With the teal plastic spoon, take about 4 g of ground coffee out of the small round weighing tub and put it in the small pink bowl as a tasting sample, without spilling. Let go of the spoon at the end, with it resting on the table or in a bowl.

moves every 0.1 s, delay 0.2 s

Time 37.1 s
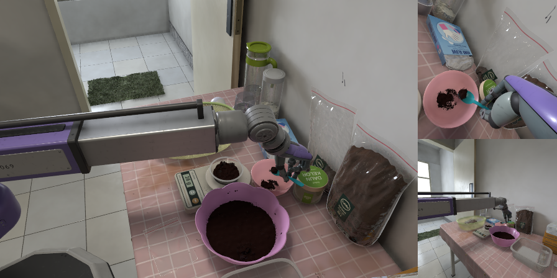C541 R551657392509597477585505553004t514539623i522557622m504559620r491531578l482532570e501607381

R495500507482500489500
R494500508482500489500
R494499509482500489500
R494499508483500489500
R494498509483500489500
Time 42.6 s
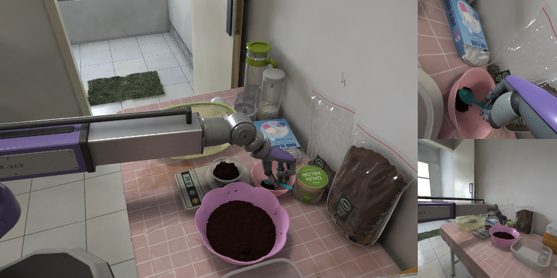C541 R548671397517591462586505551005t514538623i522558622m504559620r491531578l482532570e492621394

Ri500501500m500501500
Rt500499500i500502501m500502500
Rt500494500i500505501m500506501
Rt500490500i501507501m501509502
Rt501492499
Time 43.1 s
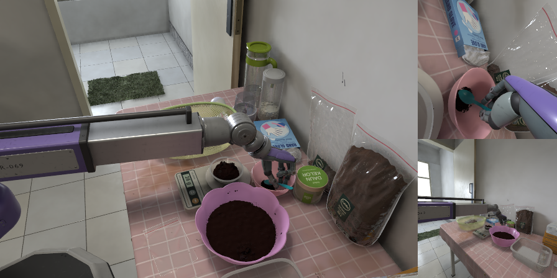C541 R548671397517591462586505551009t514537623i522560622m504561621r491531578l482532570e492621394

Ri501503500m502505501
hold
Rm501500501
Rm501498500
hold
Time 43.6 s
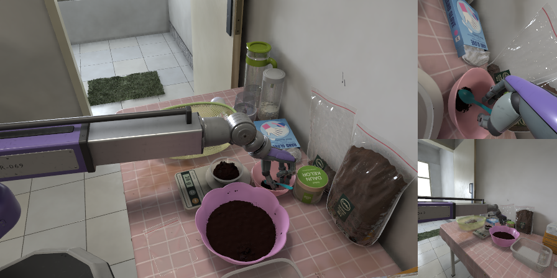C541 R548671397517591462586505551025t515528622i523566623m506570622r491531578l482532570e492621394

Rm500497500
hold
R499497500500500499500
R498494501501499498500
R498491502502498497500
R498488502502498497500
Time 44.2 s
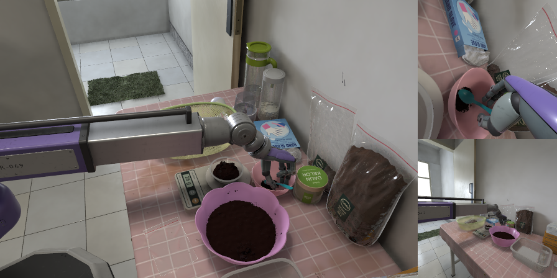C541 R548671397518591462586505551023t515528622i523566623m506567623r491531578l482532570e492621394

R498486502502499498500
R498484501
R499480500501500500500
R500474499502500501500
R501468498504500502500
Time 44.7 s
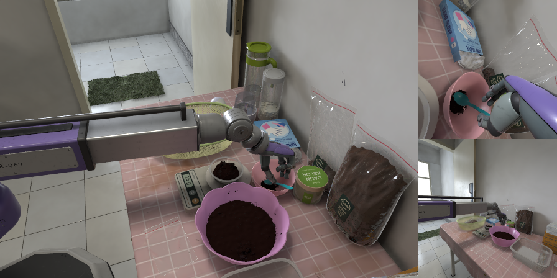C541 R547665398522591465585500553023t515528622i523566623m506567623r491531578l482532570e490617394

R502463498506500504500
R503460497507499505500
R503459495508500505500
R503464494508500505500
R502471495507500504500
